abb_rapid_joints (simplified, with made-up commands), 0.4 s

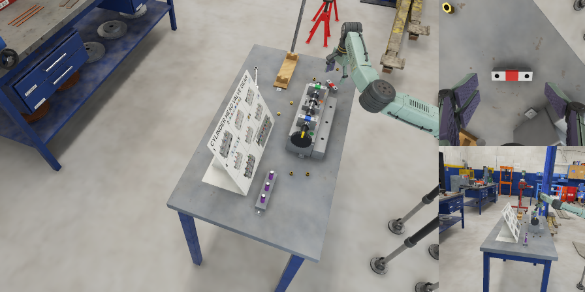R joints -26 105 87 81 -104 -95 65, 782 -159 85, 0 0 -100, -86 51 0, 92. Torso joints 602. Base. Camera 499 1117 1107, 38 -47 -80, -80 -60 -3
MoveAbsJ [-26.0,104.5,87.3,81.4,-104.0,-94.6,64.5], v10, fine, tool0;
g_MoveTo 92.2;
Set_torso [602.2];
Set_base [0.0,0.0,0.0];

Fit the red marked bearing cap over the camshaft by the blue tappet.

MoveAbsJ [-26.4,101.8,89.0,83.2,-101.6,-92.2,63.7], v100, fine, tool0;
